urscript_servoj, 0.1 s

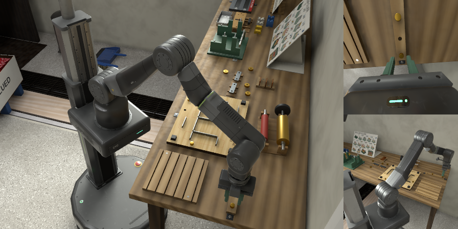R joints -10 57 57 0 66 -110, 703 52 45, -1 1 -100, 86 51 0, 32. Torso joints 474. Base. Camera 1048 -541 1039, -55 49 -68, 67 74 0
servoj([-0.1798, 0.9974, 1.0026, 0.0073, 1.1448, -1.9260])
rq_move(180)
set_torso([0.474])
set_base([0.000, 0.000, 0.0000])

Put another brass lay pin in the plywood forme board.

servoj([-0.1791, 1.0018, 0.9994, 0.0058, 1.1397, -1.9257])
